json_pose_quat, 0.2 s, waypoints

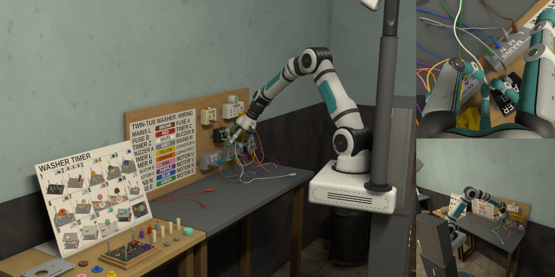R 655 -299 156, 49 12 -87, 86 -25 45, 19, tips 0 -17 133, 109 -35 132, 11 15 133, -11 13 132, -112 -36 130. Base. Camera -256 1889 721, 42 -88 -22, -90 -43 0
{"arm": {"position": [0.655, -0.299, 0.156], "rotation": [0.107, 0.755, 0.602, 0.236], "gripper": 0.019, "thumb": [0.000, -0.017, 0.133], "index": [0.109, -0.035, 0.132], "middle": [0.011, 0.015, 0.133], "ring": [-0.011, 0.013, 0.132], "little": [-0.112, -0.036, 0.130]}, "base": [0.000, 0.000, 0.000]}

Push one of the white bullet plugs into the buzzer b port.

{"arm": {"position": [0.655, -0.299, 0.157], "gripper": 0.004, "thumb": [0.000, -0.016, 0.132], "index": [0.113, -0.036, 0.129], "middle": [-0.005, 0.010, 0.123], "ring": [0.005, 0.014, 0.125], "little": [-0.113, -0.037, 0.129]}}
